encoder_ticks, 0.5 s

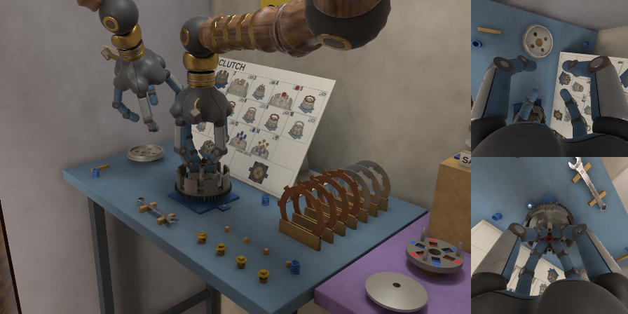R joints -7 60 -82 61 59 -82 -5, 653 211 908, 0 -1 -100, 28 96 0, 20, tips 0 -20 178, 19 0 177, -1 20 178, -20 0 178. L joints 56 94 -130 106 44 -44 -65, 723 411 980, 46 11 -88, 69 58 43, 77, tips 0 48 179, 48 0 179, 0 -49 179, -49 0 179. Torso joints 516. Base. Camera -146 -354 1307, 80 48 -36, 52 -86 1
1970,2728,1112,2744,2724,1116,1987,20,0,-20,178,19,0,177,-1,20,178,-20,0,178,2683,3121,568,3250,2552,1544,1304,77,0,48,179,48,0,179,0,-49,179,-49,0,179,516,0,0,2048

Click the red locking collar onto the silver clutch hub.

1974,2733,1116,2755,2725,1105,1990,16,0,-18,177,18,0,177,0,18,177,-17,0,177,2683,3121,568,3249,2552,1545,1303,77,0,48,179,48,0,179,0,-49,179,-48,0,179,516,0,0,2048
